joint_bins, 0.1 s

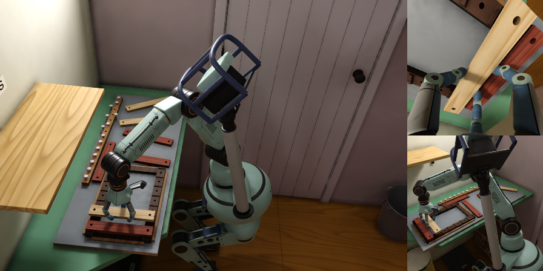R joints -45 14 88 -10 69 -36, 380 334 75, 0 0 -100, 10 99 0, 55, tips 0 -26 147, 33 25 148, -31 24 148. Torso joints 56. Base. Camera 182 1256 1262, -7 -76 -65, -100 3 6

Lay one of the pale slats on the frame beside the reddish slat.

129 127 130 128 127 127 73 128 128 128 128 128 128 128 128 128 128 128 128 128
